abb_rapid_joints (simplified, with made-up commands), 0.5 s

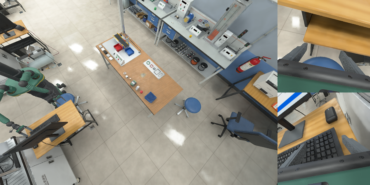R joints 42 79 49 58 -5 7 148, 820 -356 812, 84 15 -51, -2 -95 -31, 110. L joints -18 61 -24 106 150 31 41, 631 196 684, 64 -5 -77, -8 -100 0, 100. Torso joints 536. Base. Camera 1875 888 2434, -22 26 -94, 69 72 4
T_ROB_R: MoveAbsJ [41.5,79.3,48.8,57.6,-5.3,6.9,147.7], v10, fine, tool0;
T_ROB_R: g_MoveTo 110.0;
T_ROB_L: MoveAbsJ [-18.3,61.0,-23.8,106.5,150.1,30.6,41.2], v10, fine, tool0;
T_ROB_L: g_MoveTo 100.0;
Set_torso [535.8];
Set_base [0.0,0.0,0.0];

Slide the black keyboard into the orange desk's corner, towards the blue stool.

T_ROB_R: MoveAbsJ [41.4,79.4,48.7,57.4,-5.3,7.0,147.7], v10, fine, tool0;
T_ROB_L: MoveAbsJ [-14.3,41.2,-18.8,111.9,135.8,18.4,47.7], v300, fine, tool0;
